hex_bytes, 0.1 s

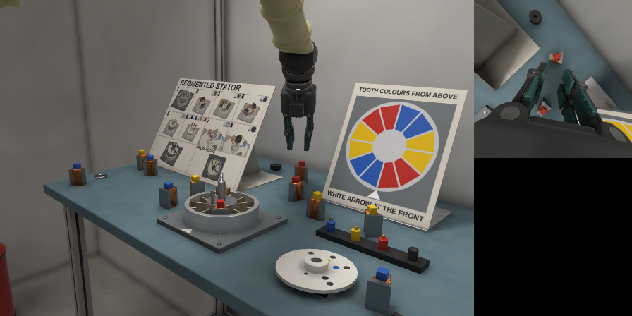R 160 234 1066, 9 93 35, 97 0 -26, 30. Base. Camera 368, 0 26 97, 100 0 0

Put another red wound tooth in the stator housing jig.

87D824885829830785BC1800800800
